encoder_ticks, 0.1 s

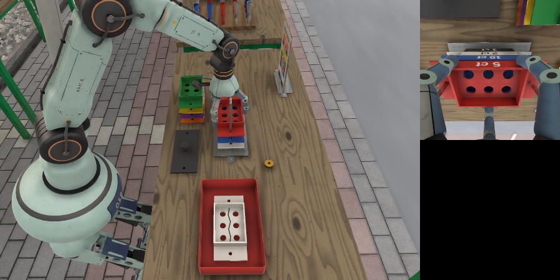R joints -28 18 102 -7 51 -28, 408 221 116, 0 0 -100, 50 86 0, 112, tips 0 -65 148, 52 26 148, -61 33 146. Torso joints 157. Base. Camera 405 -568 823, -5 68 -73, 100 1 -5
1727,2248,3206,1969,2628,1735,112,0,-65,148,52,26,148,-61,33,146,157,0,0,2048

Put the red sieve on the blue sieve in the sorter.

1728,2253,3211,1967,2616,1736,97,0,-59,148,39,25,148,-41,22,147,157,0,0,2048
